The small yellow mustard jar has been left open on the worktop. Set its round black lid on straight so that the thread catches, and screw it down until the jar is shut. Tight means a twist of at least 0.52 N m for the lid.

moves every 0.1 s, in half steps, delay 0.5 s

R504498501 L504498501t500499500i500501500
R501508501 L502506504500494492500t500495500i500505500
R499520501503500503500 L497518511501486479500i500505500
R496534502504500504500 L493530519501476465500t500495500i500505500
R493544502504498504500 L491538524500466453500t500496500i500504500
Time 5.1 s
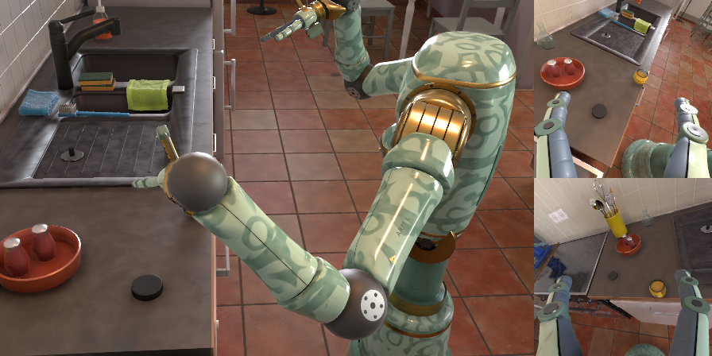C531 R503581516417541463475533591083t500451596i500549597e559618556 L466598417468544584589483543083t500550596i500451597e528619377

R492556503504498504500 L488546527501458446500t500496500i500504500
R489564503506500506500 L487552529503452445500t500494502i500511502
R486570503507500507500 L488554530504448446500t500478500i500535497
R484572502507498507500 L488554530504446446500t500495501i500510501
R484572502507498507500 L487554529504442449500t500483498i500523495
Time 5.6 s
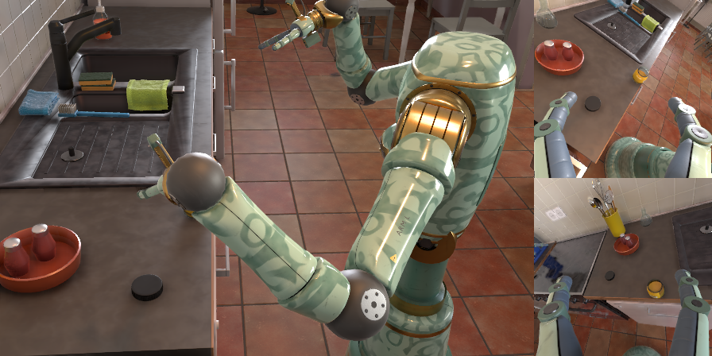C531 R501588516416540463474530592083t500450596i500549597e563623555 L464604420467552578573462556075t500543597i500457597e529618376

R483572500507500507500 L487554529506440450500t500513498i500480499e482494508
R483572500507500507500 L487554529506440453500e478504515
R483572500509500505500 L488554527506438456500e475512523
R482570499509500505500 L488554527506434459500
R483570498507500507500 L488554527506432462500
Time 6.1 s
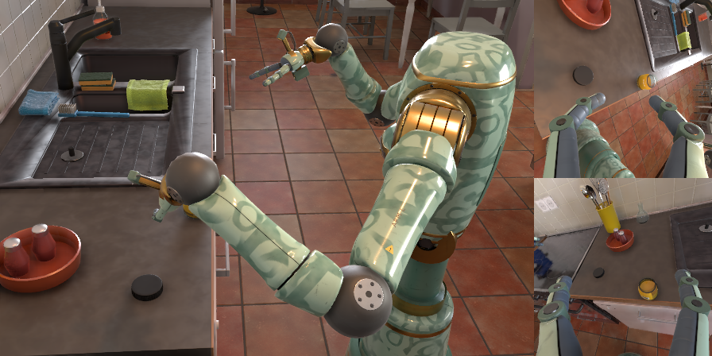C531 R496606516414538465471523593083t500450596i500549597e574635550 L460619428463568563514437576037t500528598i500480598e528615375

R480572498507498507500 L489556526508432466500
R480570498507498507500 L489556526508430469500
R479570496507500507500 L488556524506430470500
R477570498509500505500 L488558524506428473500
R477566498507500504500 L489558523508426477500e487544560
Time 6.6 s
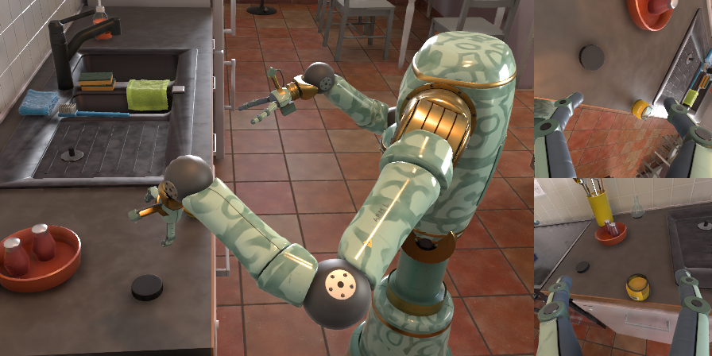C531 R491626516412535467470514594083t500450596i500549597e582642544 L455635435461581544446441560069t500541596i500461597e522619381

R479560496506500506500 L491558521507426481500e493542562
R481552493506500506500 L493554519505430483500e494534558
R484544496504500504500 L496550516504436487500
R489534497503500503500 L497540511504450493500
R491524497503500503500 L499528507504462496500
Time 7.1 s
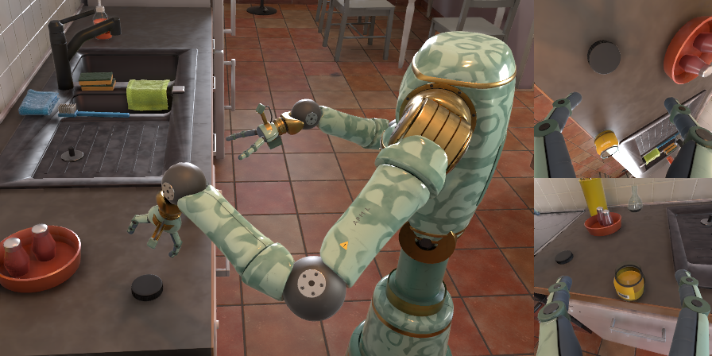C531 R484645515411533469469506595083t500450596i500549597e583646539 L452651441461589524409458507070t500541596i500460597e517629394

R496514499 L500516503503478497500e495502514
L501506501500492500500e493498504
hold
L503498500500500500500
hold
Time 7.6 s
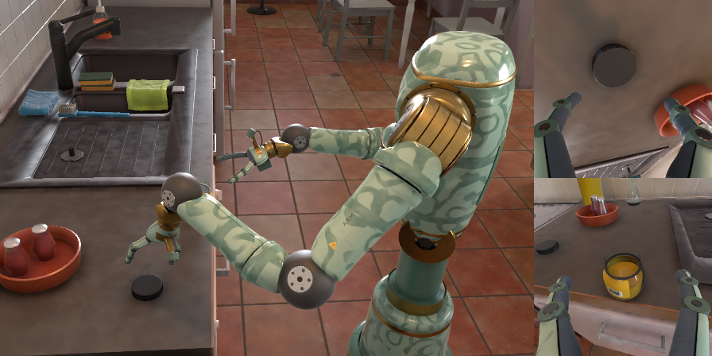C531 R480657514410531470469501595083t500450596i500549597e581647537 L450663445463592507415469458070t500541596i500460597e517636406

hold
hold
R504498498 L504496498
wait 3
R497506497500500503500 L499502501498500496500
R493516496499500507500 L496506502497500489500
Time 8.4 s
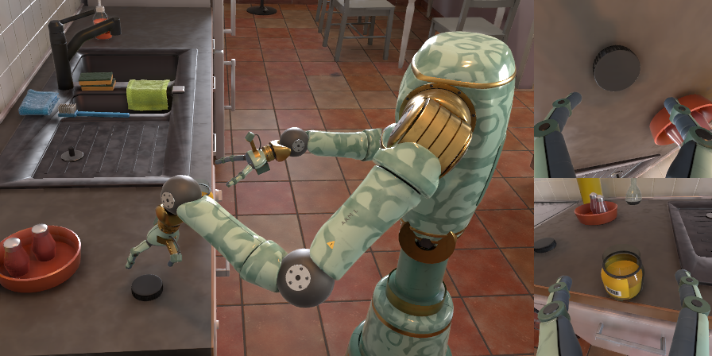C531 R479657514410531470469500595083t500450596i500549597e581647537 L450664445463593506416469454070t500541596i500460597e517636406

R486524495496498510500 L496510502497500483500
R483528492496498513500 L496514502498500479500
R477532489495500514500 L493520502497500475500e470478529
R473536488495502514500 L493522502495500470500e463470531
R473534491495502514500 L494522500495500470500
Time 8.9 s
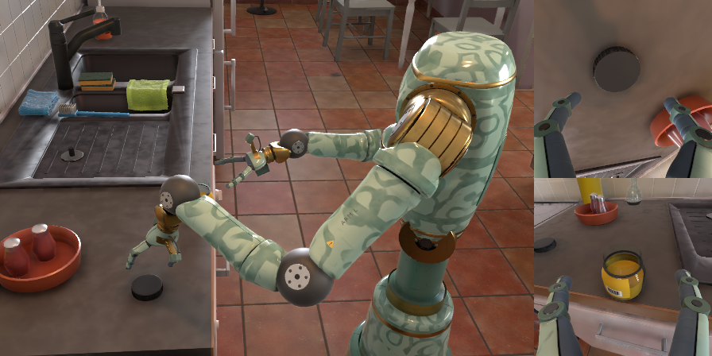C531 R478659514409529470469500595083t500450596i500549597e580647536 L449665445467594505415472455070t500541596i500460597e515635407

R474528492496500513500 L497520500497500475500
R479520493497500511500 L500520500498500482500
R483512492t500504500i500495500 L503522500497500489500t500493500i500505500
R488506492t500505500 L504520498
R491504495t500505500i500496500 L504516498i500505500
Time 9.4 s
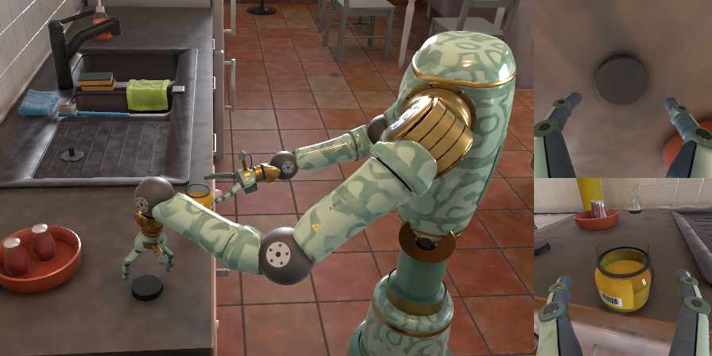C531 R471668511406516469469501595083t500450596i500549597e570641540 L447671445490600501411492455070t500541596i500460597e508630414

Rt500504500i500496500 L504510501i500505500
R501498499t500504500i500496500 Li500505500
Ri500496500 Lt500499500i500505500
Rt500503500i500496500 Lt500498500i500505500
Ri500496500 Lt500493500i500512499
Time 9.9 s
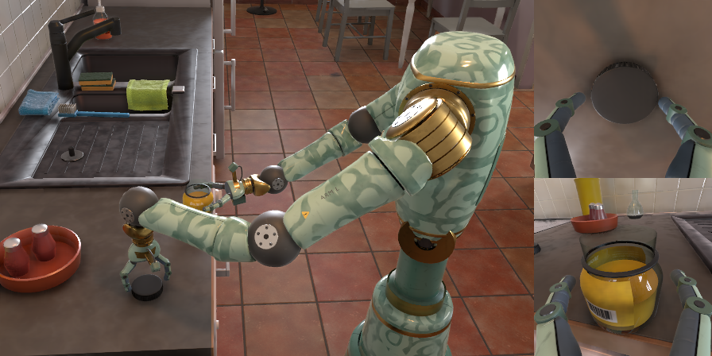C531 R466672509406511469469500595077t500455597i500544597e561638539 L447677445500600499410500455059t500534596i500465597e505628419

Rt500503500i500496500 Lt500474495i500536488
Rt500500499i500496500 Lt500460484i500550468
Rt500497500i500496500 Lt500456479i500551460
Rt500507501i500488500 Lt500456478i500551458
Rt500528498i500462491 Lt500456477i500551457
Rt500544487i500447471 L504494498
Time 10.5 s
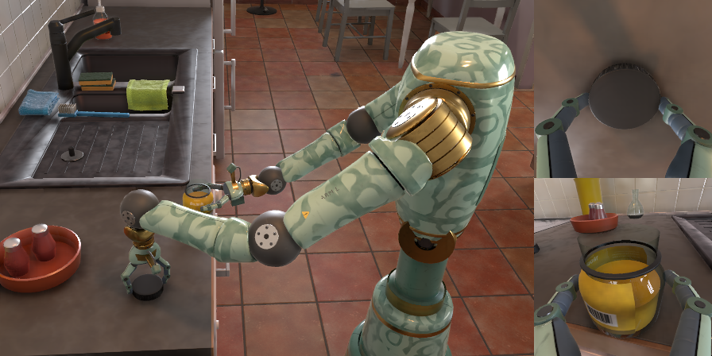C531 R466672509406511469469500595065t500461597i500537597e561638538 L447677445500600499410499455051t500533596i500471596e505628420

Rt500547482i500445462 L503480500
Rt500546480i500445459 L503464503501498499500
Rt500546480 L506444508500494500500
L508430518500486500500e488478492
L514430544500470500500e483474503
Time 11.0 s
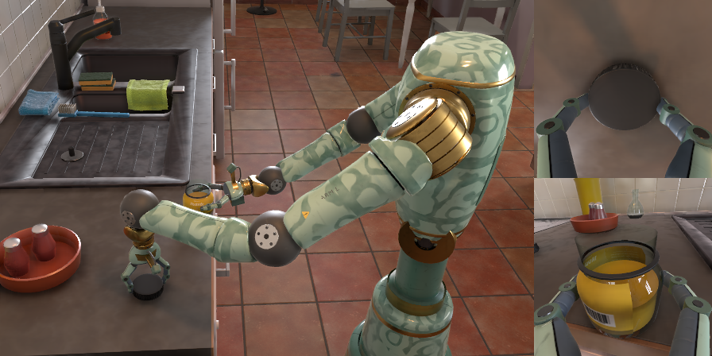C531 R466672509406511469469500595059t500463597i500533597e561638538 L447677445500600499410499455049t500531596i500471596e506628419

L520440569500456500500e481476520
L528456587500450500500e484482537
L528472595500450500500e487484551
L528482598501450501500e489486558
L529488600501450501500e493486565
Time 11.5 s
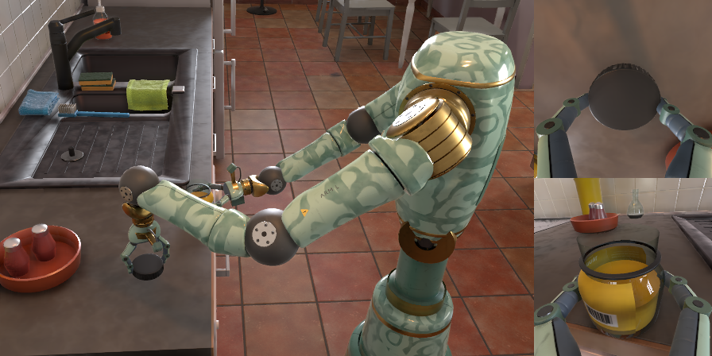C531 R466672509406511469469500595058t500464597i500534597e561638538 L448663450500600499416500445049t500531596i500471596e503624418

L529494600500448500500
L529498600500448500500
L529498597500450500500e503480581
L529500594501452501500
L525502584501456501500
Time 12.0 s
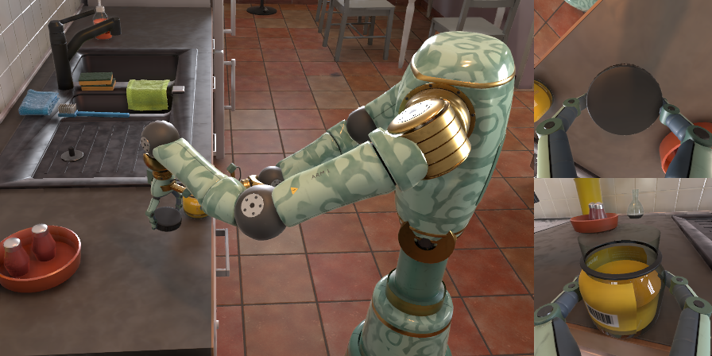C531 R466672509406511469469500595058t500465596i500534597e561638538 L455656475500600500450500414049t500531596i500471596e500620430

L523502572500462500500
L517502552500470500500
L514502535500480500500
L509502517500490500500
hold
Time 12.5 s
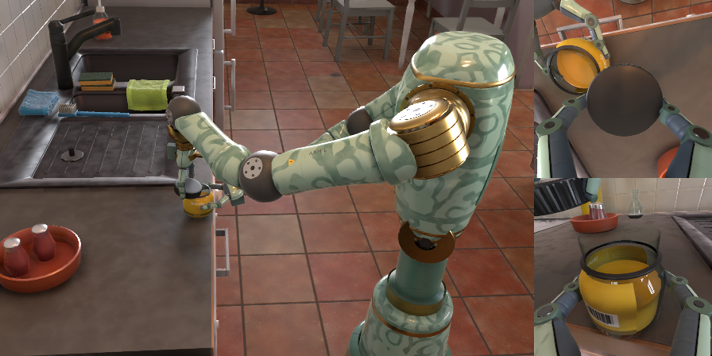C531 R466672509406511469469500595058t500465596i500534597e561638538 L462656500500600500492500400049t500531596i500471596e502616451

hold
hold
hold
hold
L504496493
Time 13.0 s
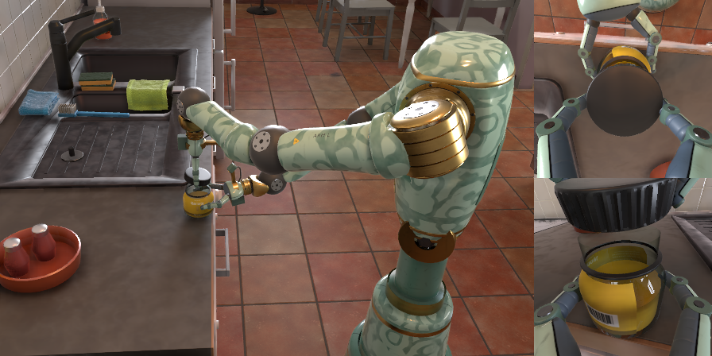C531 R466672510406511469469500595058t500465596i500534597e561638538 L464657510500600499509499400049t500531596i500471596e505612461

hold
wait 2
L503498497503488497500
L503500497504476493500
L503500497507470490500
L504500496507466487500
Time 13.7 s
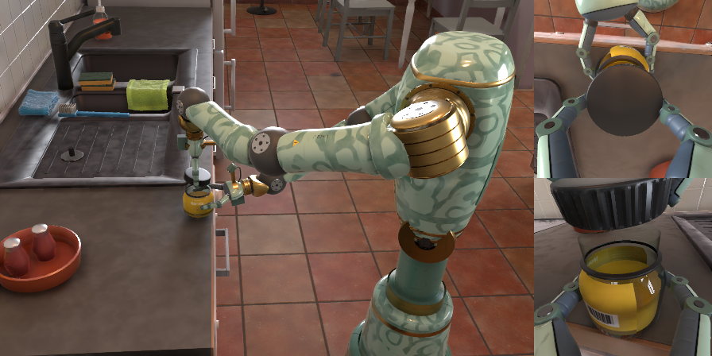C531 R466672510406511469469500595058t500465596i500534597e561638538 L464657509500600499509499400049t500531596i500471596e505613460

L503500494507464487500
L504502496505464489500
L504504496505464489500
L504504496505464489500
L504502496507470490500
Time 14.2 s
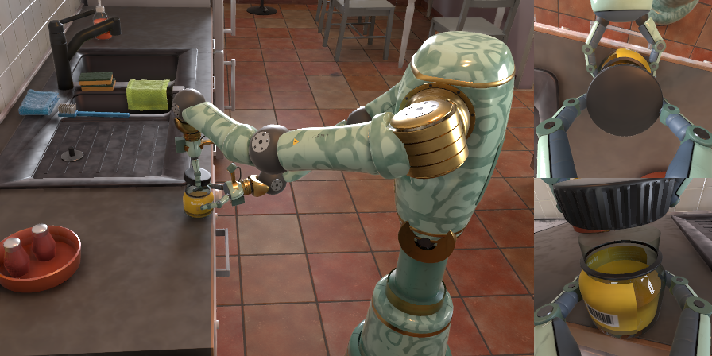C531 R466672510406511469469500595058t500465596i500534597e561638538 L464657509507600504529502404049t500531596i500471596e505612461

L504502496505476491500e504502504
hold
hold
hold
L506502494
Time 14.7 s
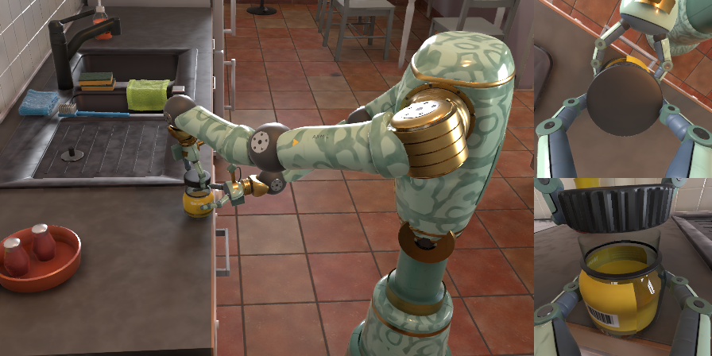C531 R466672510406511469469500595058t500465596i500534597e561638538 L464659509515598513558502419049t500531596i500471596e505612460

L506508494
L504514496
L506514497
L506510497
L506508494
hold
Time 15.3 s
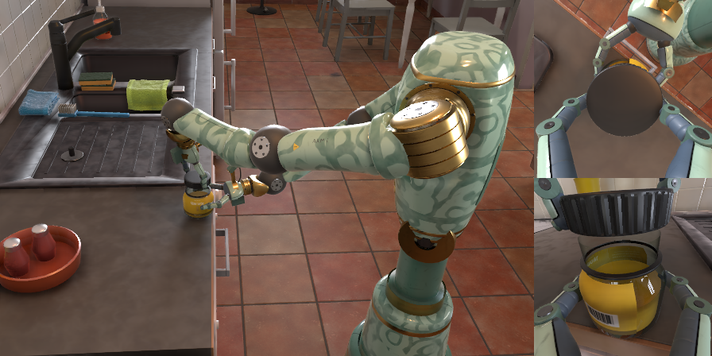C531 R466672510406511469469500595058t500465596i500534597e561638538 L464660509516598515563501422049t500531596i500471596e505613461

L506500494500498500500
hold
hold
Lt500464486i500547471
L504498496499502501500t500486498i500525494
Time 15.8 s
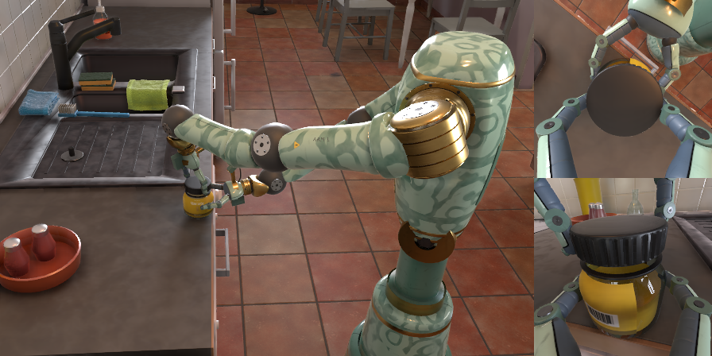C531 R466672510406511469469500595058t500465596i500534597e561638538 L464663509516598515562501422049t500531596i500471596e506612462

L504496496497514506500t500501500i500499500
L506496497495526511500t500503500i500497500
L507496498493532513500t500505500i500495500
L508494500492536514500t500507500i500492500
L508492500492536514500t500504501
L507494498492534514500t500501501i500497501
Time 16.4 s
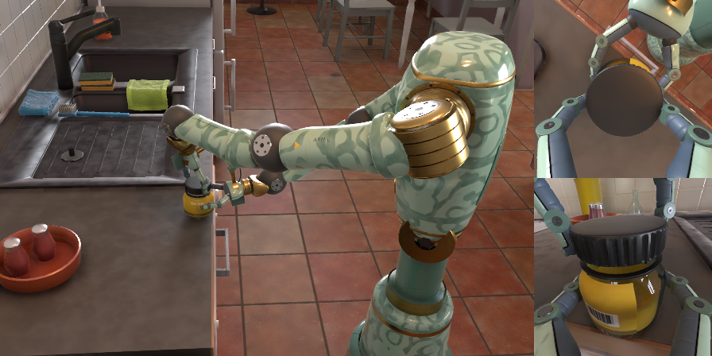C531 R466672509406511469469500595058t500465596i500534597e561638538 L464663509516598514562501421051t500532595i500471596e506612462

L506496500493532513500
L506496500493528510500i500501500
L506496497496516507500
L506496497
hold
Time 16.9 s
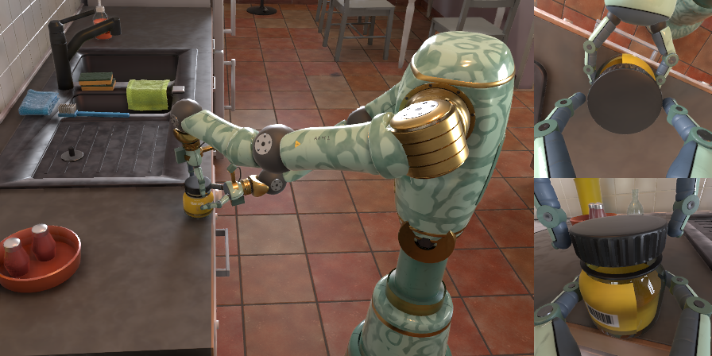C531 R466672510406511469469500595058t500465596i500534597e561638538 L465662509506600504534501406067t500539596i500462596e507614462

Lt500496500i500505500
Li500506500
Lt500496500i500506500
Li500506500
Rt500544481i500443458 Lt500502500i500506500
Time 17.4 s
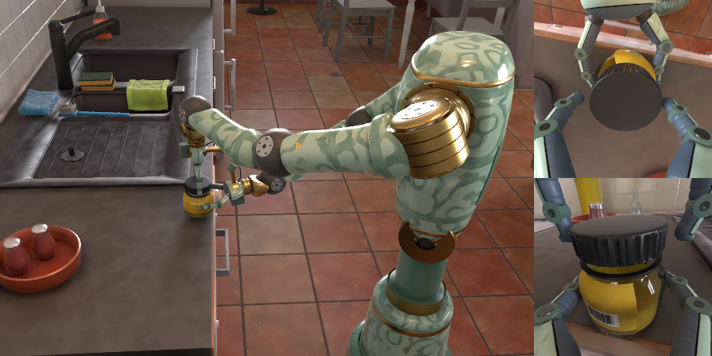C531 R466672510406511469469500595058t500465596i500534597e561638538 L465662510500600499519499402065t500538596i500463597e507615462

Li500505500
Lt500491500i500514499
Lt500471495i500538486
Lt500457484i500550465
Lt500456480i500550458
Lt500455477i500550455
L503500497
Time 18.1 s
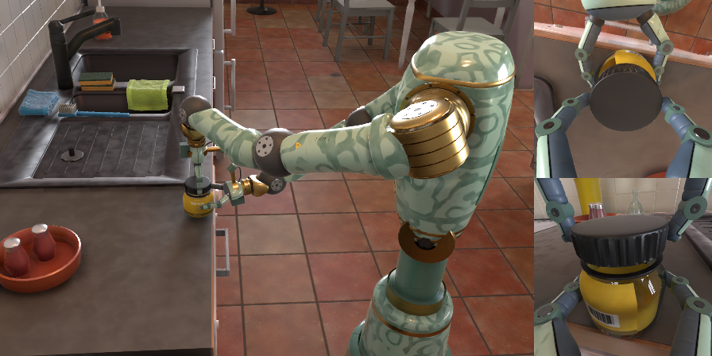C531 R466672510406511469469500595058t500465596i500535597e561638538 L465662510500600499519499402055t500537596i500470597e507614462

hold
L504502496
L504504496
hold
hold
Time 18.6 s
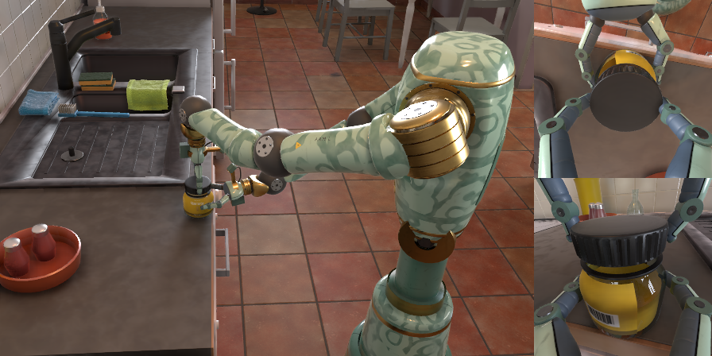C531 R466672509406511469469500595058t500465596i500535597e561638538 L465662510500600499519500402050t500533596i500473597e507614462

L503502494500524500500
L503502494500550500500
L504502496500578500500
L504502496501600499500
L504502496501610499500
L506504494500612500500i500550457
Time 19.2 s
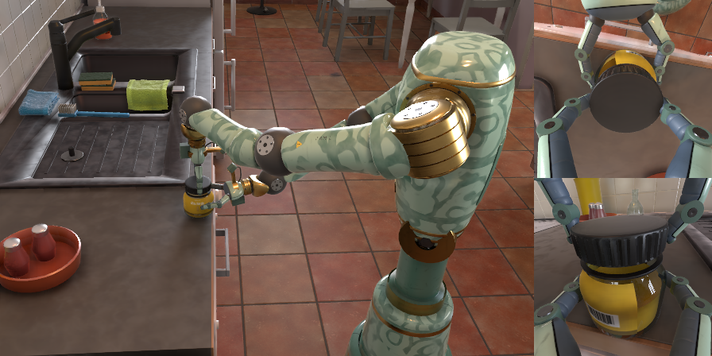C531 R466672510406511469469500595058t500465596i500535597e561638538 L465662510500600499512499401050t500533596i500472596e507614462

L506504494500614500500
L504502493500614500500
L503502494500614500500
L503502494500614500500
L503502494499612499500
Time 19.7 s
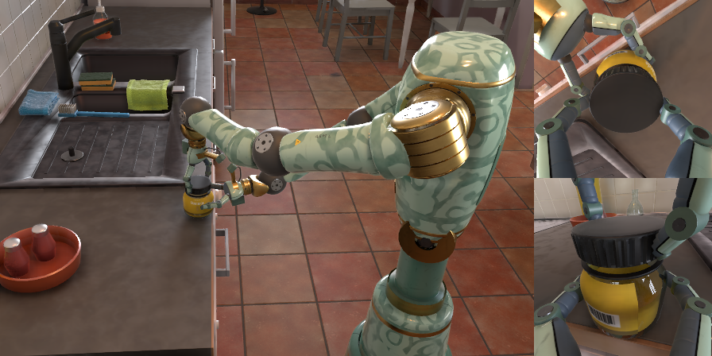C531 R466672510406511469469500595058t500466596i500535597e560638538 L465662510500600500432500427049t500533596i500473595e506614461

L504502496499612499500
L504502496501614499500
L503502494501614499500
L503502494500614500500
L504502496499612499500e506498508
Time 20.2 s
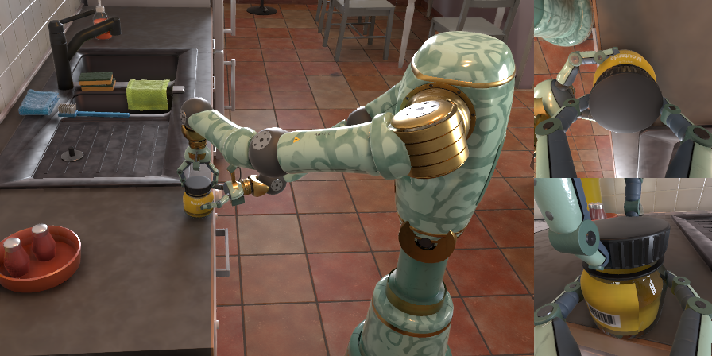C531 R466672510406511469469500595058t500466596i500536597e560638538 L465663509500600499402500522049t500533596i500472595e505613460

L504502496499612499500
L504504496499614499500
L503504497500614500500
L503502497500614500500
L504502496499614499500
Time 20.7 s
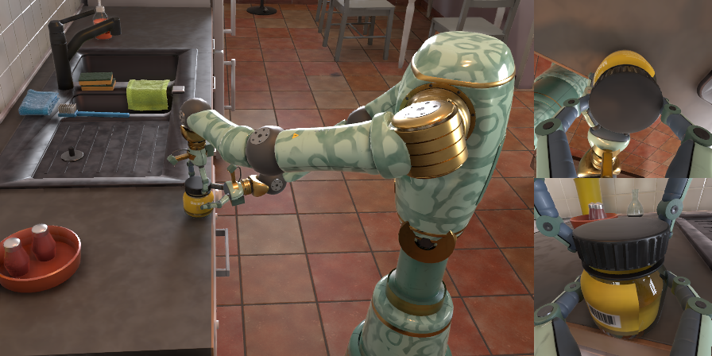C531 R466672510406511469469500595058t500466596i500536597e561638538 L465663509500600500469500595049t500533596i500472595e504612459

L504502496499612499500
L503502497500604500500
L503502497500594500500
L504502496500578500500
L504502496499562501500
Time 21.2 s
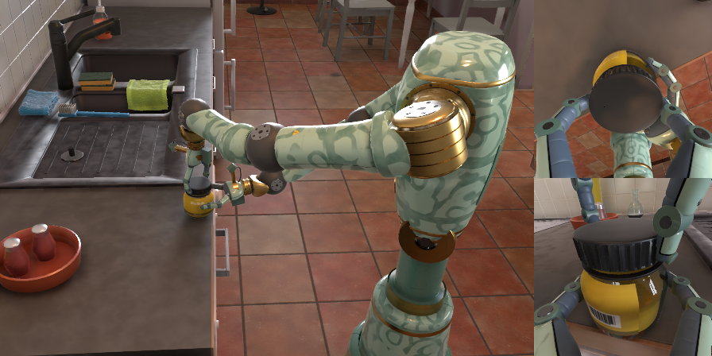C531 R466672509406511469469500595058t500466596i500536597e561638538 L465663509500600500566500575049t500533596i500472595e504610460

L504502496499550501500
L504502496500540500500
Ri500443465 L503502494500526500500
Ri500443469 Li500551459
Rt500546480i500444471
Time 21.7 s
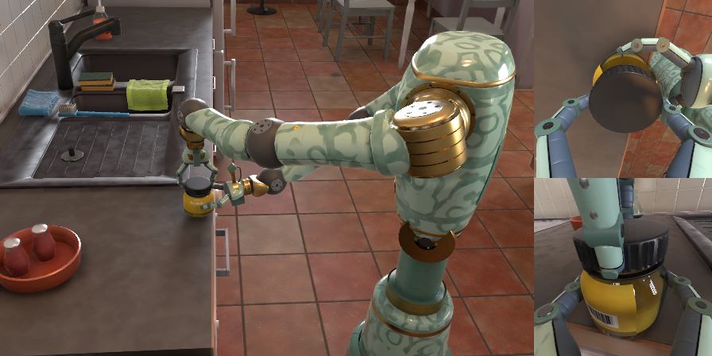C531 R466672509405511470469500595059t500466596i500536595e561638538 L464663510500600500600500508049t500533596i500472595e504609461

hold
Rt500538489i500451482 Lt500463487i500546472
Rt500514500i500472498 Lt500486499i500525494
Rt500499500i500500501 Lt500501500i500499500
Rt500497500i500503501 Lt500503500i500497500
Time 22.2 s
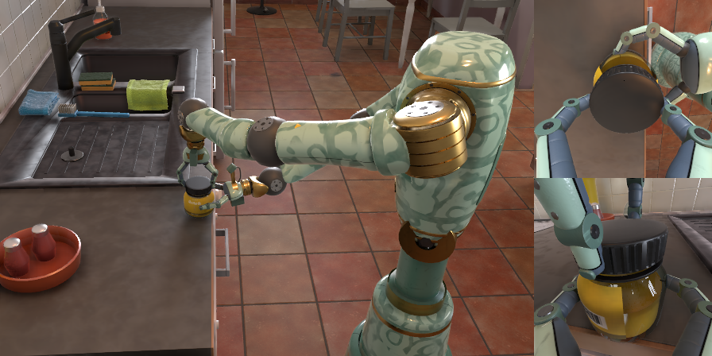C531 R466672510405511472472500596059t500464597i500534591e561639537 L465663510500600500600500493049t500533596i500473595e504609461

Rt500497500i500505500 L506502494500508500500t500505500i500496500
Rt500494499i500509502 Lt500506500i500493501
Rt500498500i500508504 Lt500502501i500492502
Ri500503504 Lt500499501i500496501
Rt500502500i500498503
hold
R504498498t500496500i500503501 L503494497t500505500i500495500
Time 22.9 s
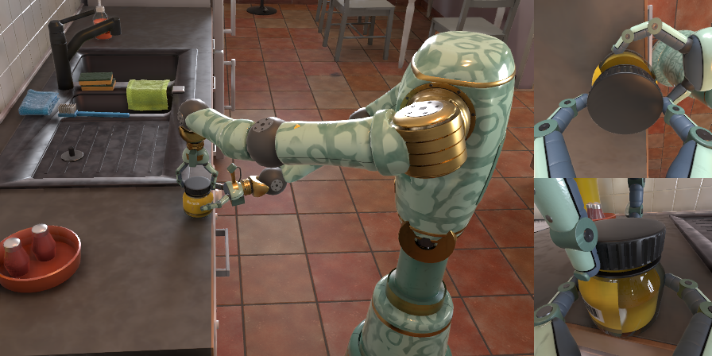C531 R466672510405511470469500595067t500459597i500538592e561638538 L464664509500600500599500490059t500537595i500468595e504609461

R514496502t500492500i500507501 L504478496501498501500t500507500i500493500
R527494506 L508462494504494504500
R538492509i500503500 L511456491510484512500e479510447
R547488512 L514456488516472518500
R551482513 L518456484523466519500
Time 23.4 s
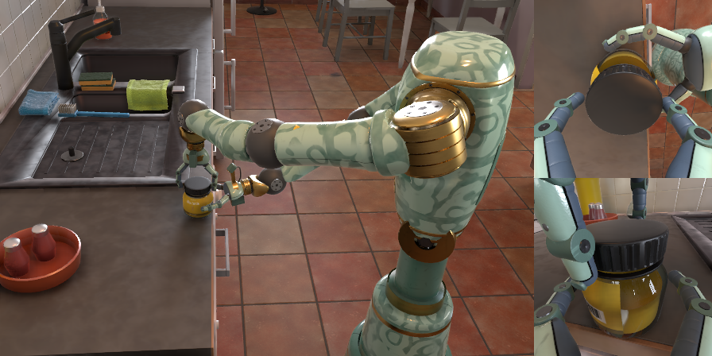C531 R466672510406511469469500595072t500458596i500542596e561638538 L464664509500600500599500489064t500538596i500463597e504609460

R550478514 L524460481526464519500
R544478512 L525464480524468518500
R538480509 L522472482523472514500
R528482508 L519480485519480509500
R520484505 L515486490513486507500
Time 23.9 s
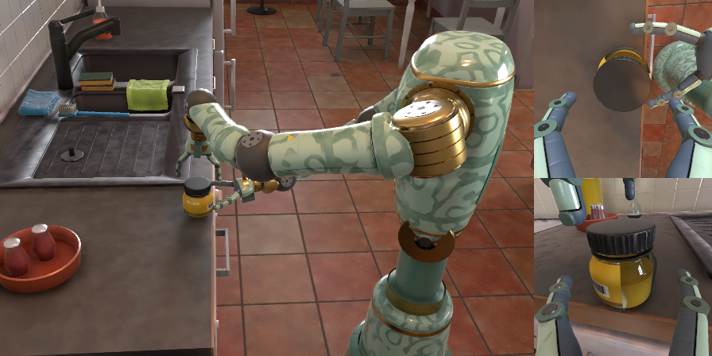C531 R475670512406511469469500595083t500450596i500549597e572640544 L466654508490599508599510504078t500545596i500456597e498611445

L508492494507492504500
R504496498 L504496496
hold
hold
hold
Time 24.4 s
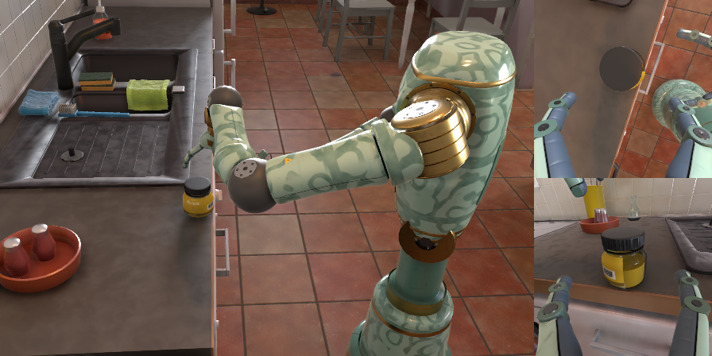C531 R484666516406511469469500595083t500450596i500549597e583640547 L471647504473594523593519531078t500545596i500456597e497614432

hold
L501500501
R501498496
hold
L501498499
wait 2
